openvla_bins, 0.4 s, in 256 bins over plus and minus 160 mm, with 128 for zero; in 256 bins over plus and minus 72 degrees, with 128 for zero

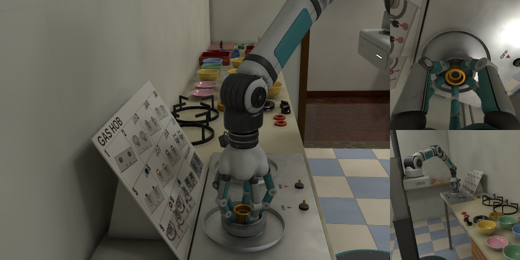R 101 166 862, 4 93 36, 82 18 -55, 47, tips 0 -31 147, 30 -10 147, 18 25 146, -19 26 146, -30 -10 147. Base. Camera 521, -4 -93 -35

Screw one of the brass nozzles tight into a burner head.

128 128 128 125 56 100 55 128 134 128 122 131 128 125 123 128 132 123 128 133 129 128 128 128 128
